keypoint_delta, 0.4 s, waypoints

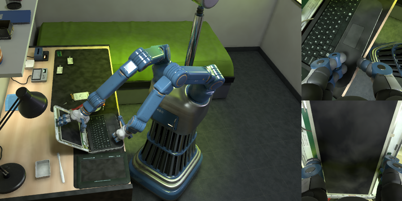R -321 1219 1112, -62 76 -18, -73 -65 -22, 115, tips 0 -76 113, 15 72 117, -16 71 117. L -55 1274 1116, -40 84 37, 71 4 70, 20, tips 0 22 116, 15 -20 117, -13 -21 117. Camera 1324, 6 67 74, 100 -9 0

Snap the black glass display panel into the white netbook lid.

R499505499493495497503501502t500508504i500496502m500496502 L499513500508499507502502501t500500500i500500500m481498501
